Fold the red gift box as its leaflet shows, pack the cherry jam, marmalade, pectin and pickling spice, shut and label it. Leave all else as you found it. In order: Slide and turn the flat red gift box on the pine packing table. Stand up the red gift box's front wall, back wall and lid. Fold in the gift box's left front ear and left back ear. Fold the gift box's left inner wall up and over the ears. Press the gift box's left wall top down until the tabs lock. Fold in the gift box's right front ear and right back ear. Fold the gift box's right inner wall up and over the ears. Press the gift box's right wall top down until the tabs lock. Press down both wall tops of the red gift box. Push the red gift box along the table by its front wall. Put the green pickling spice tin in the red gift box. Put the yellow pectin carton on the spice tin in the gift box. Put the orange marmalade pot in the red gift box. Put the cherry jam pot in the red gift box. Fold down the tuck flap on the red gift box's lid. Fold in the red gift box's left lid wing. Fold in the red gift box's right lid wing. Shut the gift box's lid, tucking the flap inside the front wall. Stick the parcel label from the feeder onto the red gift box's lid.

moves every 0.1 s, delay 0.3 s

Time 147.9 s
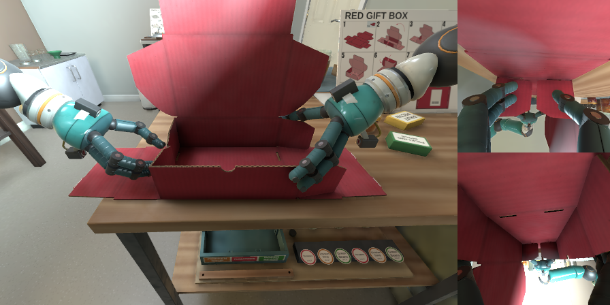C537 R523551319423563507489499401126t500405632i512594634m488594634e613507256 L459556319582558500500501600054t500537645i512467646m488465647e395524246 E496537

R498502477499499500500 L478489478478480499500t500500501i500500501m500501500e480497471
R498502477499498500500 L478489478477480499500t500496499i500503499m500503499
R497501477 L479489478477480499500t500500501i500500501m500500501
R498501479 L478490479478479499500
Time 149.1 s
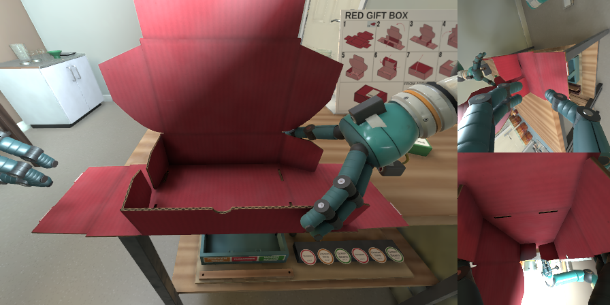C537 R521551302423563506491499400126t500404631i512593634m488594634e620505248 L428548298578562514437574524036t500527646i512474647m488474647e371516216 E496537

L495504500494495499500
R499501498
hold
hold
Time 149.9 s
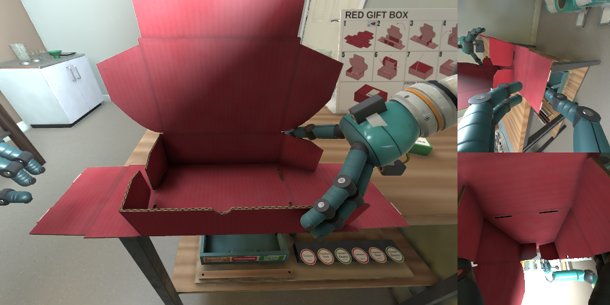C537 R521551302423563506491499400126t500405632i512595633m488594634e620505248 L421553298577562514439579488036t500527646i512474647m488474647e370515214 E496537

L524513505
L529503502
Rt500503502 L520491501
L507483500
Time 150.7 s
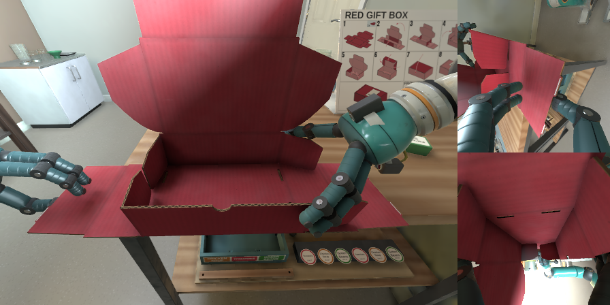C537 R521551303423563506491499400126t500406632i512595633m488594634e620505248 L432562301577562514439579489036t500527646i512474647m488474647e375520219 E496537

L514465500500511494500t500500499
L517465500500509493500
Rt500502502 L521467501500506493500
Rt500501501 L525469501500503493500
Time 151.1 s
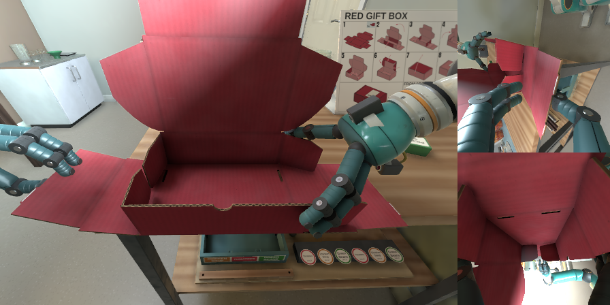C537 R521551303423563506491499400126t500405632i512594633m488594634e620506248 L434549301580560509441580494037t500528646i512474647m488474647e374517222 E496537

Rt500503502i500497502m500498501 L527471501500501492500t500498500
Rt500505503i500496503m500497502 L527475500501501492500
L518485500
Rt500504503 L506495500500500498500
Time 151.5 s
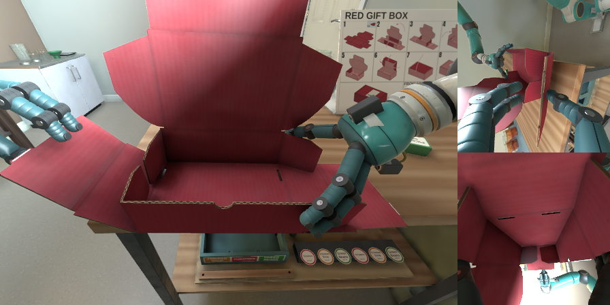C537 R521551303423563506492499400126t500404631i512594633m488594634e620506248 L443535301586552501448586499037t500528645i512474647m488474647e375515228 E496537

L500500500t500498500
hold
L499503500
Rt500502502i500497502m500501500 L492512500500499502500
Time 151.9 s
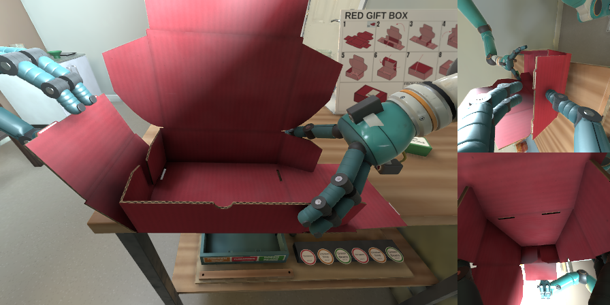C537 R521551303423563506492499400126t500405631i512594633m488592635e619506248 L451527301589546501454589500037t500528646i512474647m488474647e376516230 E496537

Rt500501501i500498501m500501499 L483523500500499505500e498502493
Rt500502502i500497502 L477526500500499507500e497501493
Rt500504503m500499500 L477524500500500507500
R500503500 L480519500500500506500
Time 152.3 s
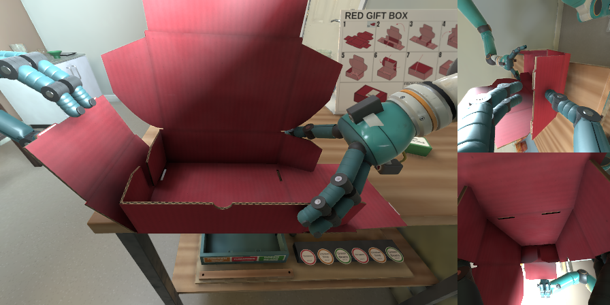C537 R521551303423563506492499400126t500405631i512594634m488592635e619506248 L450528301589545501455589500036t500527646i512474647m488474647e376517229 E496537

Rt500503502i500498501m500501500 L485513499499500504500
Rt500501501i500499501 L491506500
Rm500502499 L497502500500500501500t500501500
hold
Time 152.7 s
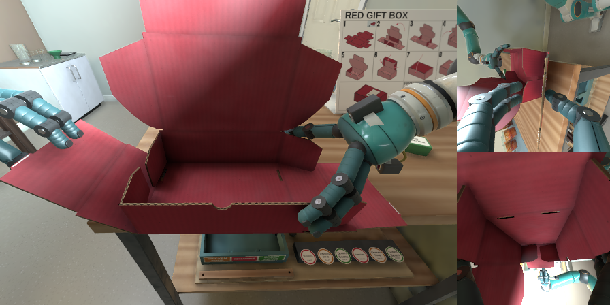C537 R521551303423563506492499400126t500405632i512594634m488592635e620506248 L440539300584554502446584500036t500527646i512474647m488474647e375516227 E496537

Ri500498502m500499500
Rt500503502i500497502
hold
L500500501
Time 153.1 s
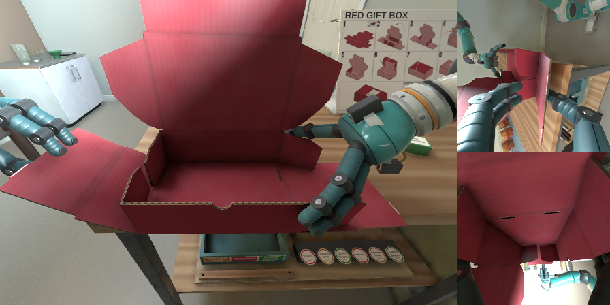C537 R521551303423563506491499400126t500404631i512595633m488593635e620506248 L438541300583556501444583499036t500527646i512474647m488474647e374516226 E496537

L500499501
Rt500502501i500498501m500501499
Rt500501501
Ri500499501
Rm500501500
Ri500501500m500501500 L505493501500500498500
Rt500502501i500499500 L514480500500500495500
Rt500504503i500497502m500499501 L522472500500500493500
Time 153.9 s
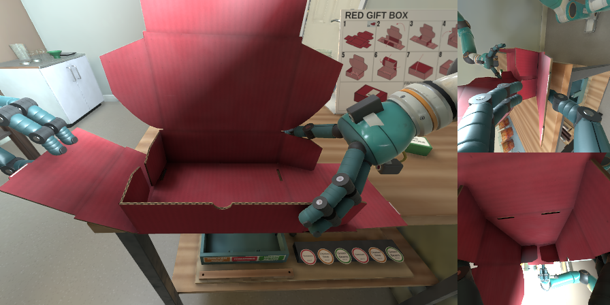C537 R521551303423563506492499400126t500404631i512593634m488593634e620506248 L438541300583556501444583499037t500528646i512474647m488474647e374516226 E496537

Rt500505504i500496503m500498502 L527471501500500492500t500499500
Rt500505504i500498502 L529476501500500491500
Ri500497502 L530482501500500492500
Rt500504503m500499500 L531488501500500492500e514514507
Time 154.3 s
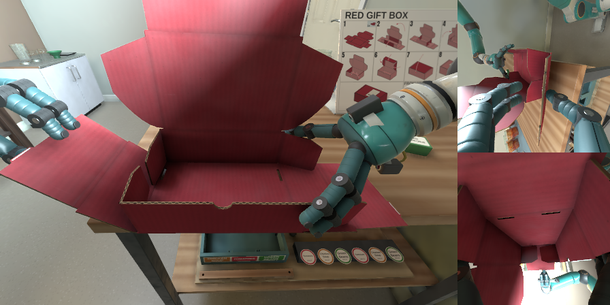C537 R521551303423563506492499400126t500404630i512594633m488594634e620506248 L443534300586551502449586499037t500528646i512474647m488474647e374516227 E496537

L532491501501500491500
L530496501501500491500
L526502501500500491500
Rt500503502 L522507501500500492500t500498499
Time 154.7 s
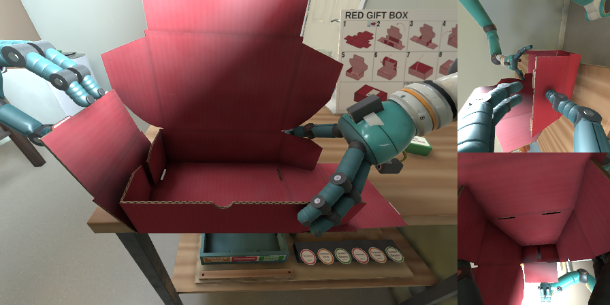C537 R521551303423563506491499400126t500405631i512595633m488592636e620506248 L454526301591542501458591499037t500528646i512474647m488474647e379519231 E496537

Rt500502501i500499501m500501499 L520510501
Rt500501501m500502499 L516509501
Rt500501500
Rt500502501 L503501500
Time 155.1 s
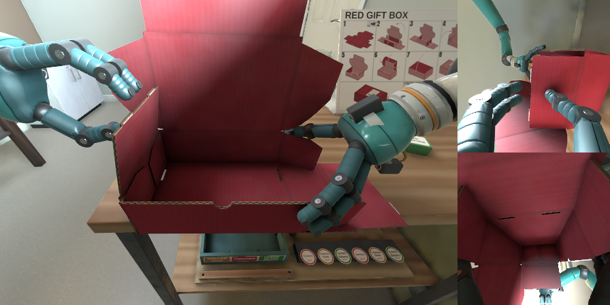C537 R521551303423563506491499400126t500405632i512594634m488592635e620505248 L467525301596528501472596500036t500527645i512474647m488474647e385526231 E496537

Rt500504503i500497502m500499501 Lt500501501
Ri500496502m500498501 Lt500502501
L502501501
Ri500498502 L504501502t500502501
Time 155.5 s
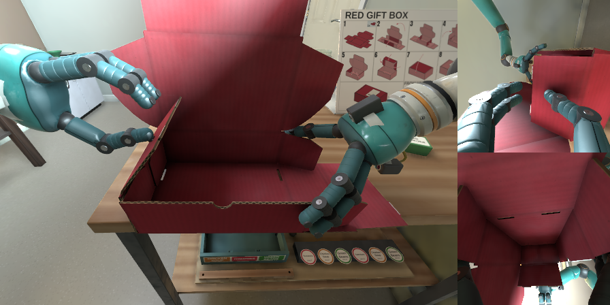C537 R521551303423563506492499400126t500405631i512595633m488594634e620506248 L471527301596528501472596500034t500525644i512474647m488474647e387527232 E496537

Ri500499501 L497506502t500503501
L484514501500500499500
L476522500500500500500
Rt500502501i500498501m500501499 L479528499500500503500t500503501
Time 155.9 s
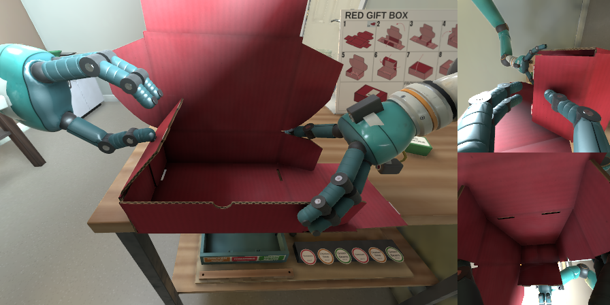C537 R521551303423563506491499400126t500405632i512593634m488592635e620506248 L472527301596528501472596500035t500526645i512474647m488474647e388527232 E496537

Rt500501501i500499501m500502499 L489528500500500508500e498499496
L499523500499500514500t500504501e496494504
Rt500500501i500501500m500502499 L505514501499500518500t500502501e493488510
Rt500502501i500498501m500499500 L506507500499500519500t500499500
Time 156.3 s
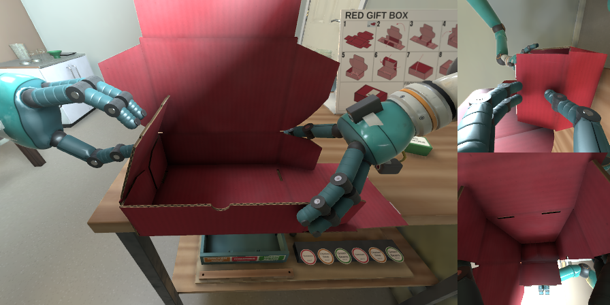C537 R521551303423563506492499400126t500406632i512594634m488592635e620506249 L464535301596528502472596500035t500526645i512474647m488474647e386528229 E496537

Rt500504503i500497502 L507503500500500518500i500502499
Rm500499501 L507502500500500518500t500499499
Rt500503502 L507502500499500518500
Rt500502501i500499501m500501500 L506502500499501518500i500502499
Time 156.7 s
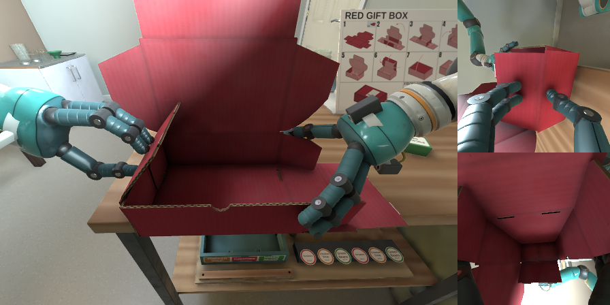C537 R521551303423563506492499400126t500404631i512595633m488594634e620506248 L464542301588547501453588499039t500529646i512472647m488474647e384524232 E496537

Rt500501500 L506502500499501517500
Rt500502502i500498502 L506502500499500517500i500501500
Rt500503503i500496503m500498501 L506503500499500518500i500500501
L506504500499500518500
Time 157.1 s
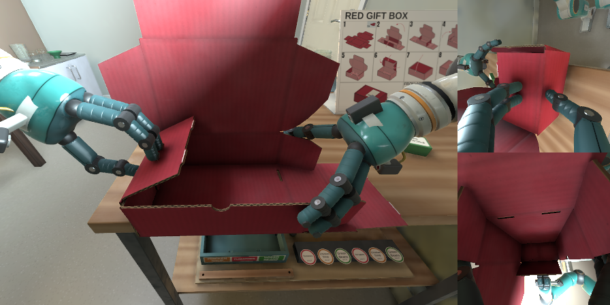C537 R521551303423563506492499400126t500405632i512594633m488593635e620506248 L466543301573568501432573499036t500527645i512474646m488474647e382517240 E496537

L506504500499500518500m500499500
Rt500503502i500497502 L506505500499500518500t500499500i500499500
L506506500499500517500
L505508500499501517500
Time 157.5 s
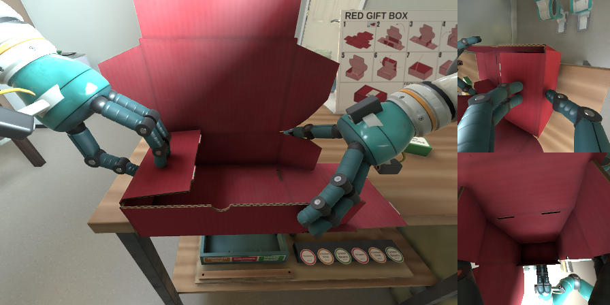C537 R521551303423563506492499400126t500405632i512595634m488592635e619506248 L468545301550586501414550499036t500528645i512475646m488474647e385511250 E496537

Rt500501501i500499501m500501499 L505511500499501518500i500499501
Rt500501500i500499500m500502499 L504513500499500518500
Rt500500499 L504516500499500517500m500501500
Ri500499500m500502499 L503521500499500517500t500498500
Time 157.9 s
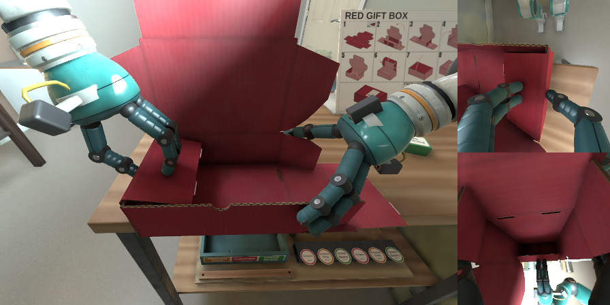C537 R521551303423563506492499400126t500406632i512594634m488592636e620506248 L469547301527596500404527499037t500528645i512474646m488474647e392506260 E496537

Rt500502502i500499501m500499500 L501519500500500513500t500494499i500505499m500504499
Rt500504504m500498501 L499510499
L498502499500500499500t500493498i500506498m500505499
L498500500500500496500t500493498i500505499m500505499
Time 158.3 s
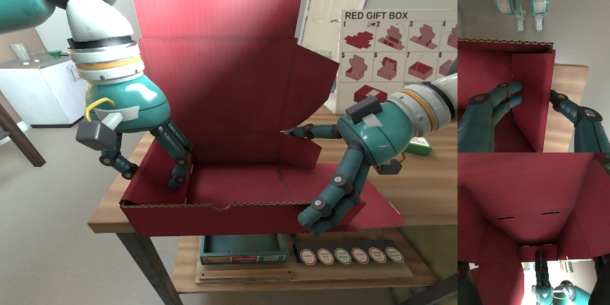C537 R521551303423563506492499400126t500405631i512593634m488593634e619506248 L469552301504600500400504499038t500528645i512473647m488473646e402505268 E496537

Rt500503502i500497502 L497500500500500495500t500493498i500506499m500506499
L496499500500500494500t500493498i500506499m500506499
Rt500502501i500498502 L497499500500500493500t500492498i500507499m500506499
Rt500501500i500499501m500501499 L496499500500500493500t500492498i500507498m500507498
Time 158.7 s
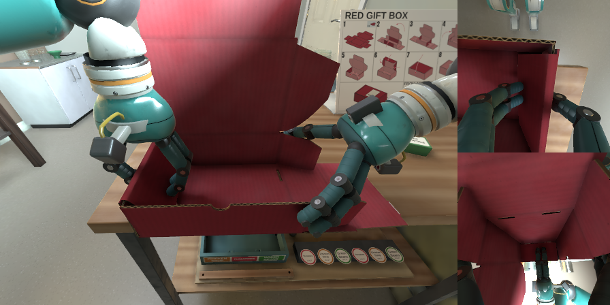C537 R521551303423563506492499400126t500406632i512594633m488592635e620506248 L468555301498600500400498499032t500525645i512476646m488476646e402505268 E496537

Rt500499500m500502499 L496499501500500493500t500492498i500508498m500507498
Rt500499500i500499501 L496499501500500493500t500492498i500508498m500508498
Rt500503502i500497502m500500501 L497500500500500493500t500492498i500508498m500508498
Rt500505503m500498501 L497500500500500494500t500491498i500508498m500508498
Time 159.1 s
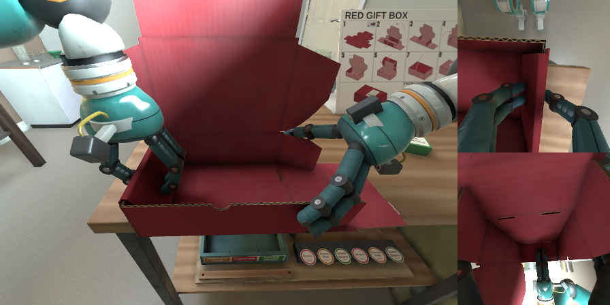C537 R521551303423563506491499400126t500406632i512594633m488592635e620506248 L467555301508600500400508498023t500520644i512480646m488480645e397506264 E496537

L497500500500500496500t500491497i500509497m500509498
Ri500497502 Lt500490497i500511497m500511497
Ri500497502 L499501500t500490496i500513496m500513496
Lt500489496i500514496
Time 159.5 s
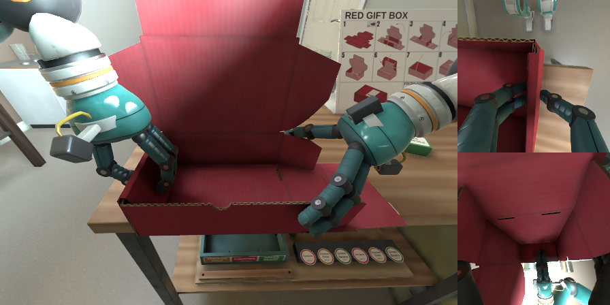C537 R521551303423563506492499400126t500405632i512594634m488593635e619506248 L466555301518598500402518498017t500516643i512482646m488482645e393507260 E496537

Rt500501501i500498501 Lt500487495i500514495m500514495
Ri500499501m500501499 Lt500486495i500515495m500514495
Rt500500501m500502499 L499500500
Rt500499500i500501500 L499500500500500499500t500485494i500516494m500515495
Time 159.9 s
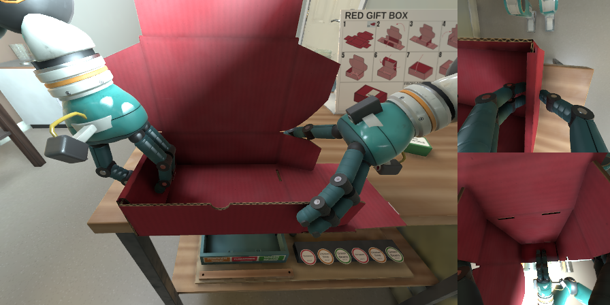C537 R521551303423563506491499400126t500406632i512594634m488591635e619506248 L466555301519598500402519499016t500516644i512483646m488483646e392507259 E496537

Ri500499500m500502499 L499499500500500497500t500484493m500516494
Rt500501501 L499499500500500495500
Rt500502501i500498501 L498499500501500495500t500482492i500518493m500518493
Ri500501500 L499499500501500495500
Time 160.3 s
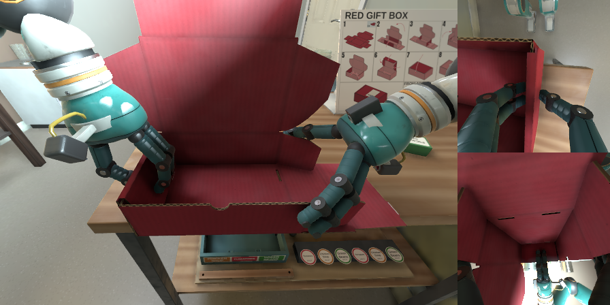C537 R521551303423563506492499400126t500405631i512594633m488593635e619506248 L466555301519598500402519498015t500515644i512483646m488483646e392507259 E496537

L499499500500500494500t500481491i500519492m500518492
L499499500500500494500
Rt500504503i500496503m500498501 L499500501500500495500t500480490i500517492m500517492
Ri500494503 L500499501500500496500
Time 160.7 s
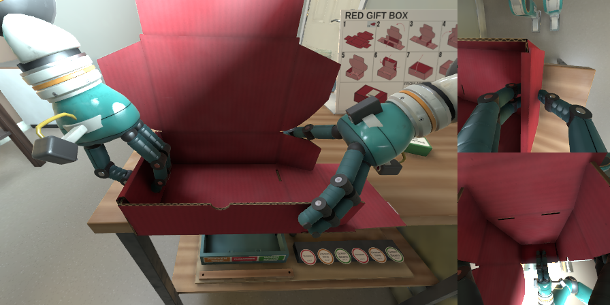C537 R521552303423563506492499400126t500404631i512594634m488594634e619506248 L465554301526597501403526499010t500513644i512486646m488486645e390508257 E496537

L500500500500500497500t500480490i500517492m500517493
Rt500504503i500496502m500499501 L501500500
Ri500499501
Rt500503502i500501500
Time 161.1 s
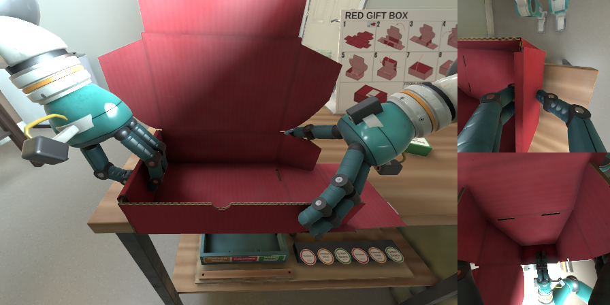C537 R521552303423563506492499400126t500405631i512594633m488593635e619506248 L465554301533594501406533499004t500511643i512490645m488489644e388509254 E496537

R503501500t500501501m500501500 Lt500482492i500515493m500515493
R521501500m500501499 L501502500t500487495i500512495m500511495
R541499501m500501499 L501504500t500490496i500509496m500509496
R551495498500499500500 L500503500t500492497i500508497m500508497
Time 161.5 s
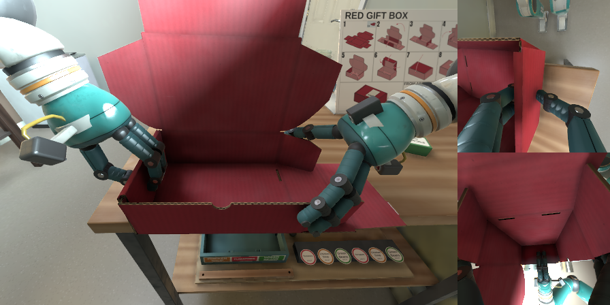C537 R521552303423563506491499400126t500406632i512593634m488592635e620506248 L465554301534594501406534499004t500511643i512490645m488490645e387509253 E496537

R549490494500497499500e520477480 Lt500494498i500507497m500507497
R534480483499491495500t500498499i500501499m500502499 Lt500495498i500506497m500506497
R516471474499486491500t500503503i500496503m500497502 Lt500496498
R487474478500489493500t500512508i500488508m500489507 Lt500496499i500505498m500505498
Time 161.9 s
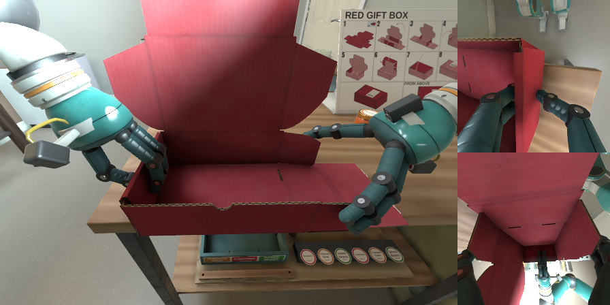C537 R536551302423563505492499400126t500406633i512593634m488593635e625502241 L465555301534594501406534499005t500511644i512489645m488489645e387510253 E496537

R463485489499495498500t500513509m500489507 Lt500496499
R450493496499498501500t500513508i500487508m500489507 Lt500496499i500504498m500504498
R448496500t500510506i500489506m500488507 Lt500495499i500505498m500506498
R447496500500500502500t500501500i500499501m500498501e475515531
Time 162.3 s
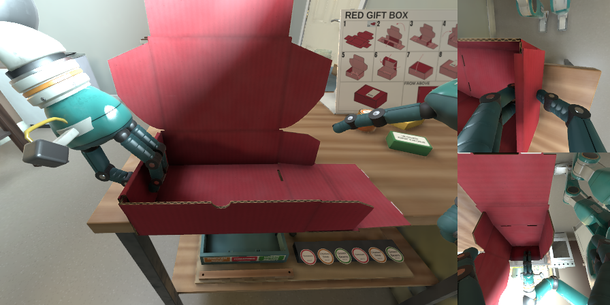C537 R542541294429570495506499400126t500410636i512589637m488590636e630491240 L465555301534594501406534499006t500512644i512489645m488489645e387510253 E496537

R446496501499500503500t500498499i500499501m500499501
R448498502498501506500t500500501i500497502m500497502
R448499502497502510500m500497502
R449500502496502512500t500505503m500495503 Lt500496499
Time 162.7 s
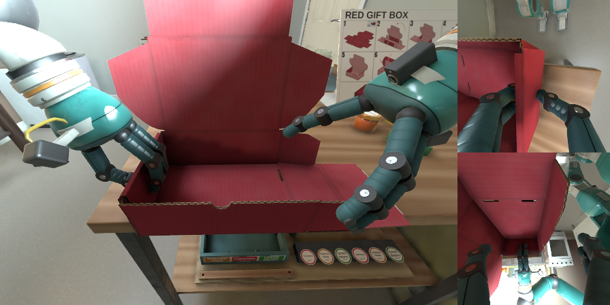C537 R523539293428569493508498400126t500422644i512577645m488578644e621497252 L465555301534594501406534499006t500512644i512489645m488488646e387510253 E496537

R448500502496502512500t500505502i500497501m500497501
R448500502495503512500t500502501i500499500m500498501
R449500502495502514500t500503501i500497501m500498501
R457503501496501518500t500499500i500501500m500500501
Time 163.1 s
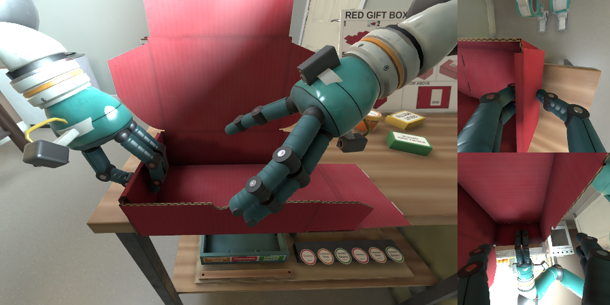C537 R498537294420559491507494400126t500422645i512574646m488576646e608508261 L465555301534594501406534499006t500512645i512488646m488488646e387510253 E496537

R467505500497501522500m500501500
R477504500498501520500m500500499
R485504500498501515500
R492509500499500509500e488515487
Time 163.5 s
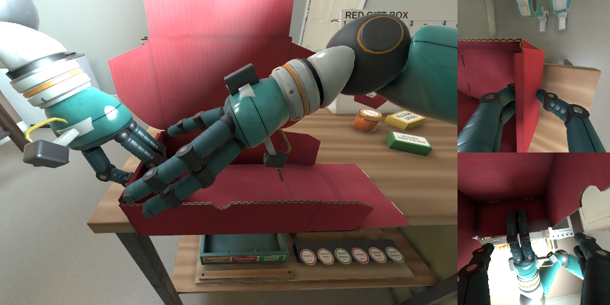C537 R476537295409540490506489401126t500426646i512572647m488574647e593521263 L465555301534594501406534499006t500512645i512488646m488488646e387510253 E496537

R497514500t500501500m500501500 L500500500500500501500
R500513500499501500500 L501501500500500506500
R501511500497501499500 L502502500499500511500
R502511500496501499500 L503501500499500513500
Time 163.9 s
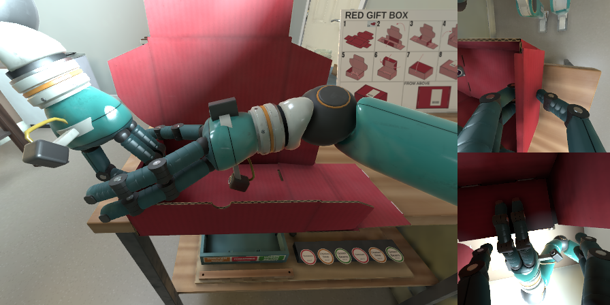C537 R469539295402518490508488401126t500424646i512574647m488573646e584532255 L465555301534594501406534499006t500512645i512488646m488488646e387510253 E496537

R502513500495501499500t500499499 L503502500499500514500t500494498
R502513500495500498500t500498499 L503503500500500514500
L503503500499500513500
R502513500t500497499 L502503500499500508500
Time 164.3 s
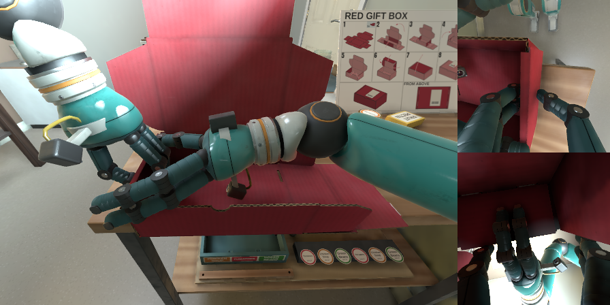C537 R469542296402516490508487401126t500426646i512574647m488575646e583534254 L465556301521598500402521498006t500512645i512489645m488489646e392508259 E496537

Rt500497499
hold
Rt500496499
hold
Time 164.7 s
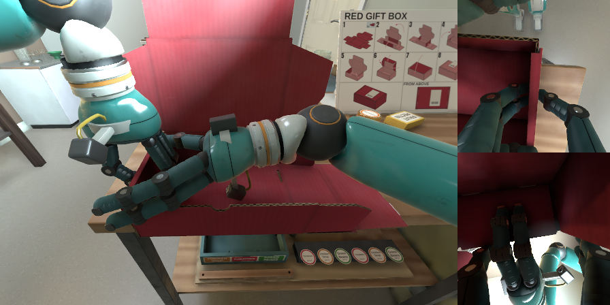C537 R469543296402516491508489401126t500427646i512574647m488574646e582534253 L465556301503600500400503498005t500512645i512490645m488490645e398506265 E496537

R502517500t500496498
R502520500493500497500
R501512500495500497500 Li500503500
R501501500496499497500
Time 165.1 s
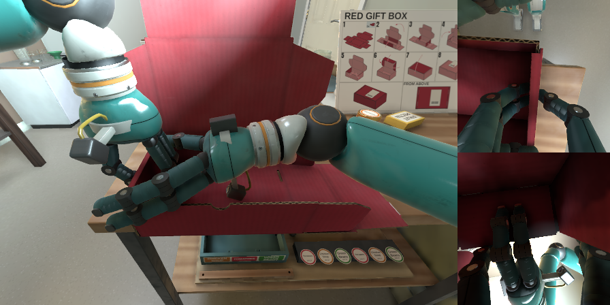C537 R469543296402516491508490401126t500426646i512574647m488574646e582535253 L465556301503600500400503498005t500512645i512490645m488490645e398506265 E496537

R501491501t500496498
R502484501495500497500t500497499
R511484501498500489500e521474520
R520491499501499481500t500502501e529461527
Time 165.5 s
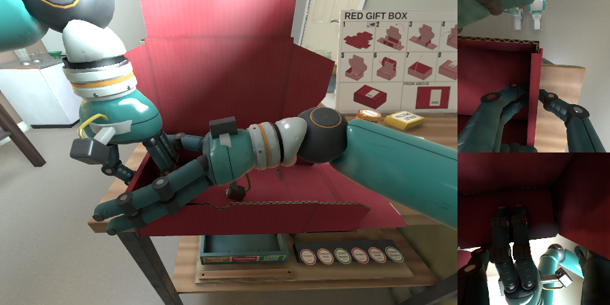C537 R469543295402516491508493401126t500425645i512574647m488574646e582535253 L465556301503600500400503498005t500512645i512490645m488490645e398506265 E496537

R525496499503499477500e528456527
R525498499503500477500t500503501e522458524
R524498499503500477500
R523498499503499478500 L500502500
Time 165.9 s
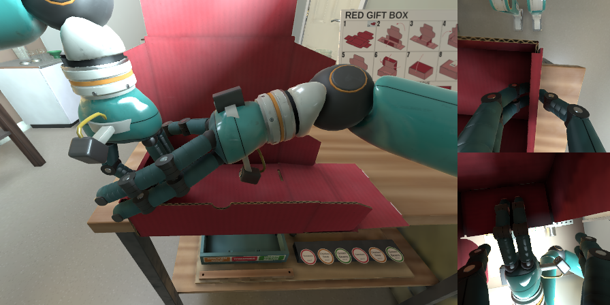C537 R473538295405531490507490401126t500422644i512574647m488574646e590525260 L466556301503600500400503498006t500512645i512490646m488490645e398506265 E496537

R514499500502499486500
R505500500
R501501499500500499500
R500500500
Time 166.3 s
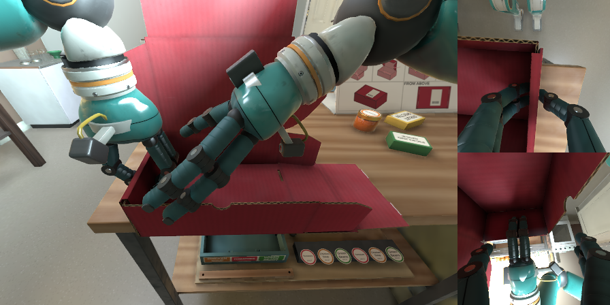C537 R484538294421561492505493400126t500425645i512574647m488574646e598508269 L466556301503600500400503498006t500512645i512490646m488490645e398506265 E496537

hold
hold
hold
Lt500496498i500502499m500502499
